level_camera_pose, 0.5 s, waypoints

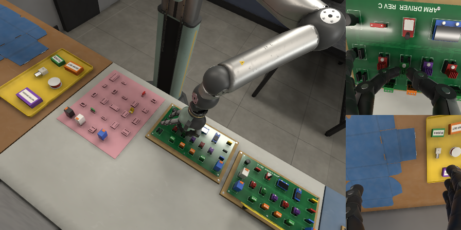R -621 395 742, 0 100 0, 82 0 -57, 126, tips 0 -75 145, 23 74 147, 0 74 147, -23 74 147. L 137 672 361, -7 100 3, 85 8 -52, 5, tips 0 13 144, 23 -79 145, 0 -11 146, -23 -87 141. Base. Camera 728, 11 84 54, 99 -13 0
R345599436500600500582500443126t500500500i500500500m500500500r500500500 L534668340493600503585508448005t500500500i500500500m500500500r500500500 B500500500

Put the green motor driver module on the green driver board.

L534671341493600503585508448000t500480490m500531481r500497499
